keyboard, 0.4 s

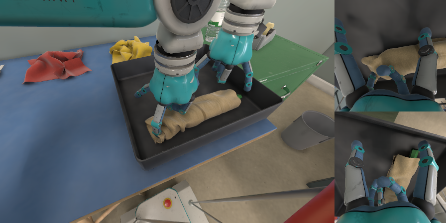R 128 214 259, 0 100 0, -17 0 -99, 46, tips 0 -76 122, 76 0 122, 0 -17 79, -49 0 123. L 11 236 178, 0 100 0, 51 0 86, 121, tips 0 79 121, 98 0 106, 0 -55 123, 17 0 79. Base. Head -26 52. Camera 254, 0 78 62, 100 0 0

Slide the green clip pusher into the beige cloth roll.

R> f15 x1 L> x1
